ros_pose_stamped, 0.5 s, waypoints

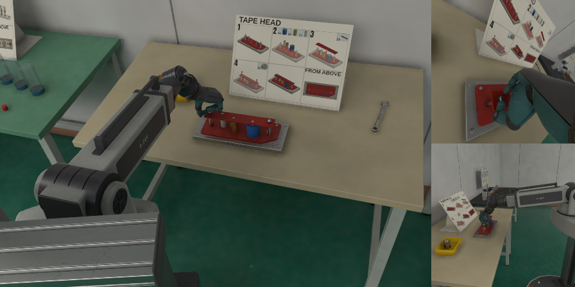R 599 -244 87, -3 1 -100, 50 -87 -2, 5, tips 18 30 104, 18 65 105, 7 34 85, -8 31 77, -18 32 69. Base. Camera -508 -346 1058, 70 6 -71, -1 -100 -10
pose: {position: {x: 0.5993, y: -0.2438, z: 0.0868}, orientation: {x: -0.966, y: -0.259, z: 0.012, w: 0.008}}
gripper: {position: 0.0045}
thumb: {thumb_x: 0.0178, thumb_y: 0.0302, thumb_z: 0.1040}
index: {index_x: 0.0182, index_y: 0.0650, index_z: 0.1048}
middle: {middle_x: 0.0067, middle_y: 0.0345, middle_z: 0.0848}
ring: {ring_x: -0.0083, ring_y: 0.0312, ring_z: 0.0772}
little: {little_x: -0.0180, little_y: 0.0320, little_z: 0.0693}
base: {forward: 0.0000, left: 0.0000, turn_left: 0.000}

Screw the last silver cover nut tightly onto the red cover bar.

pose: {position: {x: 0.6023, y: -0.2459, z: 0.0879}, orientation: {x: -0.724, y: -0.690, z: 0.001, w: 0.006}}
gripper: {position: 0.0048}
thumb: {thumb_x: 0.0177, thumb_y: 0.0303, thumb_z: 0.1039}
index: {index_x: 0.0182, index_y: 0.0649, index_z: 0.1047}
middle: {middle_x: 0.0067, middle_y: 0.0358, middle_z: 0.0868}
ring: {ring_x: -0.0083, ring_y: 0.0314, ring_z: 0.0775}
little: {little_x: -0.0180, little_y: 0.0327, little_z: 0.0711}
